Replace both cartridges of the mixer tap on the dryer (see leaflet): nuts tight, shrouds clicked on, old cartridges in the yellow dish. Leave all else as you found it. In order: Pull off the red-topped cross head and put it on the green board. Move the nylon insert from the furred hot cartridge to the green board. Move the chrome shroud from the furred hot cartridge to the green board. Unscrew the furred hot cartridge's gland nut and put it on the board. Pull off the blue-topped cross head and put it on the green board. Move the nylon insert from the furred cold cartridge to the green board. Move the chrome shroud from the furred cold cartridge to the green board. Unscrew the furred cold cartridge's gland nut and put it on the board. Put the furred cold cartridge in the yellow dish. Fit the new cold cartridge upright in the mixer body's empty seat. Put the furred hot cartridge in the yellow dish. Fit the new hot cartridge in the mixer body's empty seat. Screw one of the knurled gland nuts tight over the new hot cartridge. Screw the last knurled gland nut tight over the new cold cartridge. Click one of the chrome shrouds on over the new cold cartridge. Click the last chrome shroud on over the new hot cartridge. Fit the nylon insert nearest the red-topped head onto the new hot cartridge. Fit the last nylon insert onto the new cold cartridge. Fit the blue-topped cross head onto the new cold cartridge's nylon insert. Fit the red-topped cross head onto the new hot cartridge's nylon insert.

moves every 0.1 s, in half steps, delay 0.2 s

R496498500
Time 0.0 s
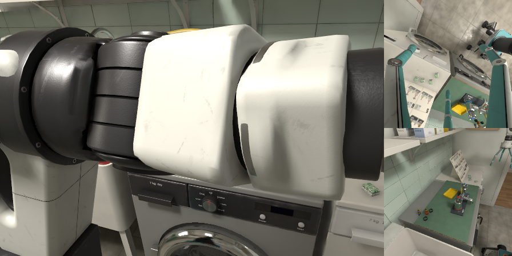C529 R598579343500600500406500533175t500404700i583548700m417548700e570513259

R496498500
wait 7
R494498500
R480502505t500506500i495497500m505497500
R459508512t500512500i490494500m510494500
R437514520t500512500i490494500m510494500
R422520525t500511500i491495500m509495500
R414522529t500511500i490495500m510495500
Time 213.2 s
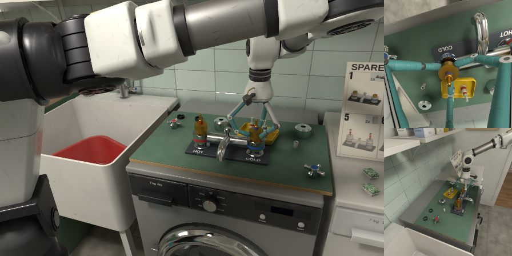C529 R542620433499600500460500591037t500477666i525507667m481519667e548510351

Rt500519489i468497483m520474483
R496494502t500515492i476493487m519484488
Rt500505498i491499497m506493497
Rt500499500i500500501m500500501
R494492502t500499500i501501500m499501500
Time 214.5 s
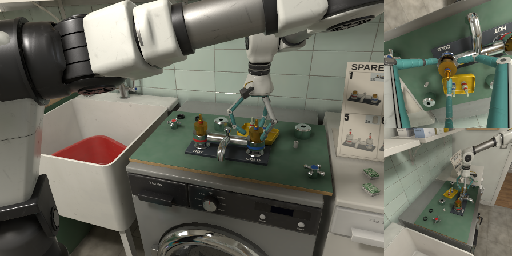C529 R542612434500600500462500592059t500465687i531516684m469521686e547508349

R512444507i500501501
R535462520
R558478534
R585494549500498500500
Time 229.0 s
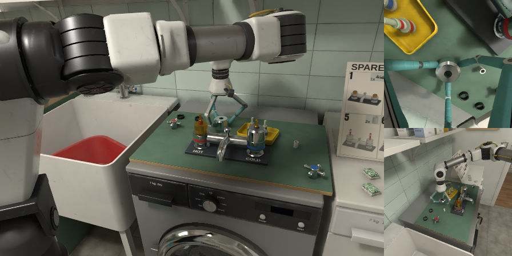C529 R519633482500600500402500518050t500469671i527516671m473516671e543534399

R496454494500492500500
R493424488500482500500
R486400475500472500500
R475390458500458500500
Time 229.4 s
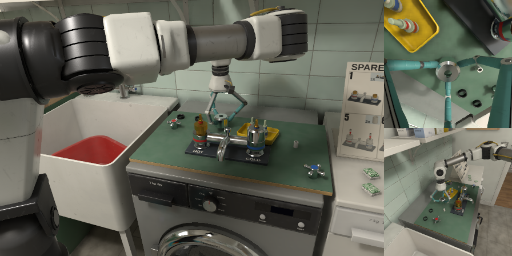C529 R519626481500600500401500513047t500470670i526515671m474515671e544532397

R464390442500446500500
R453400423500438500500
R445412412498436500500
R440430402498440500500e514472441
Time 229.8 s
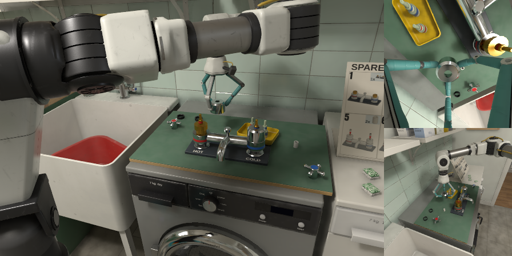C529 R513608472500600501402501483047t500470670i526515671m474515671e546526389

R438446400498448502500e512476441
R446470408498460502500
R457490425498472502500
R471516452498482500500
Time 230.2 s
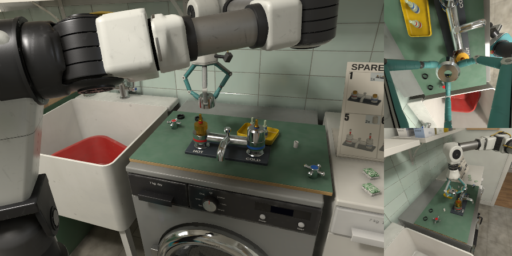C529 R503597455500600501413501451047t500470670i526515671m474515671e549521378

R484536475
R493550490
R496552496
R498538498500500502500
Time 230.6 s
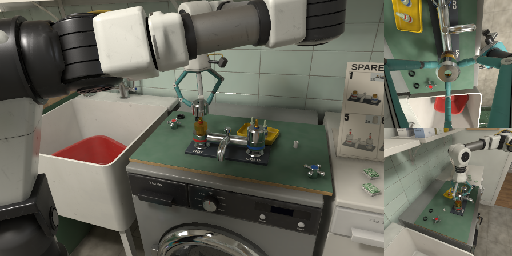C529 R500603449501600500417501444047t500470670i526515671m474515671e549520376

hold
hold
hold
hold
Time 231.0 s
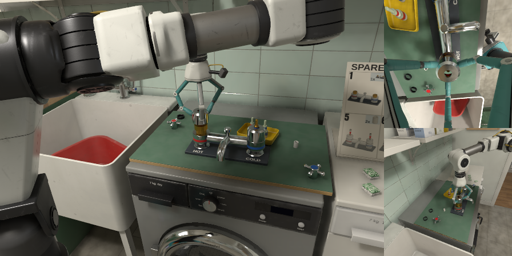C529 R500608449500600500417500444047t500470670i526515671m474515671e549520377

R498508496t500516494i480489491m520489491
R498518498t500523489i473484485m528484485
R498528498i472484484m528484484
R498532498
R498532498i472483484
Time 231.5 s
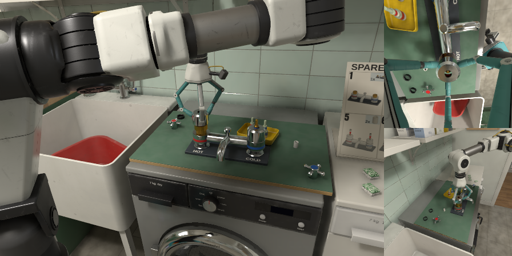C529 R500610449500600500417500444046t500471670i525515671m474515671e549520377

R498530498
R498526498
R498522498
R498520498
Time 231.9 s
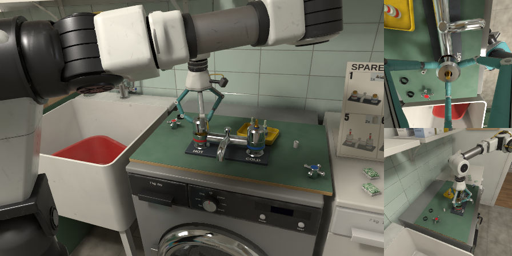C529 R500616449500600500417500444046t500472669i525516671m474515670e549521379

R498520498
R498522498500500498500
Rt500523489i473483486m528484486
hold
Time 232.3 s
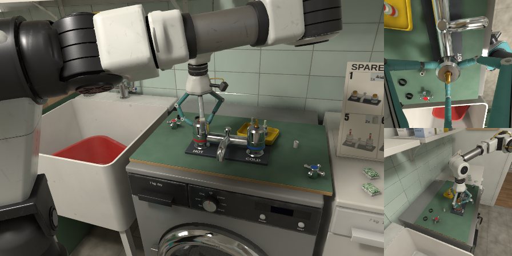C529 R500618449499600500417500444046t500471669i525515669m474515669e549521379

hold
R498508498
R498498498
R498494498
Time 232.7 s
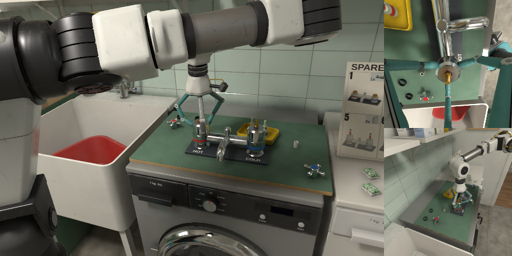C529 R500618449500600501417500444046t500471669i525515669m474515669e549521379

R498490498
R498490498
hold
hold
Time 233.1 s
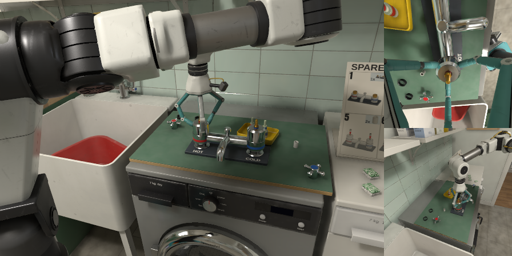C529 R500618449500600500417500444046t500472669i525516670m474515670e549521379

R498490498t500512495i485491494m515491494
Rt500499500i499500500m501500500
Rt500499503i500500503m500500503
Rt500499506i501500506m499501506
R498494498t500499508i501500508m499500508
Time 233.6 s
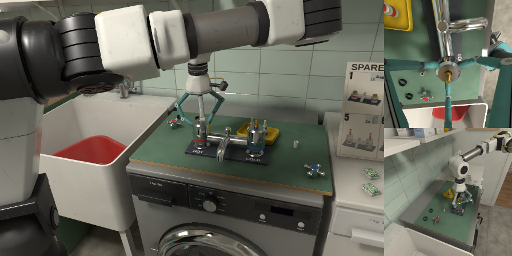C529 R500617449500600500417500444048t500470670i526516671m474516671e549520379

Rt500498509i501501509m499501509
R498496498t500497511i502502512m498501511
R498492498i501501507m499501506
R498474498t500497504i502500503m498501503
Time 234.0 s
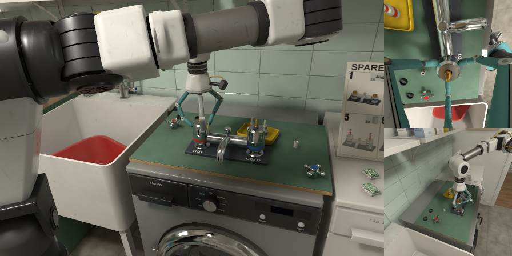C529 R500617449500600500417500444054t500468680i529518682m471517682e549520379

R498456496i501500499
R496436496t500498500i502500499m498501500e501498486
R496426498e503502484
R498428506500496500500t500499500
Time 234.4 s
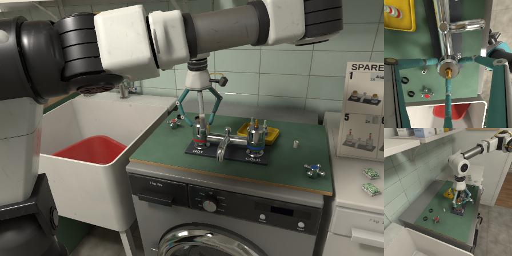C529 R500612449500600500417500444059t500464686i531518687m469518686e549520377

R497440516500492500500m499500500
R496458538498486500500
R494476562498482500500
R495504582500472500500
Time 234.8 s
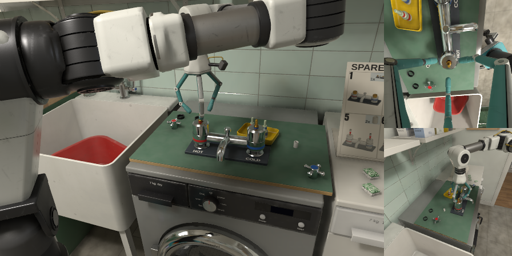C529 R500600451500600500419500442061t500463686i532518686m468519686e549521378

R496530590500464500500
R497560584502456500500
R495582574502452500500
R497598554502456498500
